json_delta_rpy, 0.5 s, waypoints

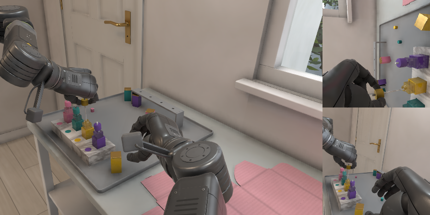R 431 -185 158, -9 71 -70, 66 57 50, 36, tips 15 21 124, 21 72 125, 4 72 125, -12 73 122, -28 75 109. L 454 72 152, 36 61 -71, -87 50 -2, 6, tips 16 -33 124, 16 -62 125, 7 -45 64, -10 -43 57, -22 -42 51. Base. Camera 149 -551 472, 62 65 -44, 74 -68 5

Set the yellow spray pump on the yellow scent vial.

{"right": {"position": {"x": 0.1, "y": 0.6, "z": 0.1}, "rotation": {"roll": -0.1, "pitch": 0.0, "yaw": -0.5}, "grip": 0.39, "thumb": {"thumb_x": 0.0, "thumb_y": 0.1, "thumb_z": 0.0}, "index": {"index_x": 0.0, "index_y": 0.0, "index_z": 0.2}, "middle": {"middle_x": 0.0, "middle_y": 0.3, "middle_z": 0.0}, "ring": {"ring_x": 0.0, "ring_y": -0.1, "ring_z": 0.0}, "little": {"little_x": 0.1, "little_y": 0.3, "little_z": 0.0}}, "left": {"position": {"x": 0.0, "y": 0.0, "z": -6.0}, "grip": 0.00, "thumb": {"thumb_x": 0.3, "thumb_y": -7.1, "thumb_z": -2.0}, "index": {"index_x": 1.0, "index_y": 7.2, "index_z": -2.1}, "middle": {"middle_x": -0.1, "middle_y": -0.2, "middle_z": -0.7}, "ring": {"ring_x": -0.1, "ring_y": -0.1, "ring_z": 0.0}, "little": {"little_x": 0.8, "little_y": 0.3, "little_z": -0.5}}, "base": {"forward": -0.2, "left": 0.4, "turn_left": 0.0}}
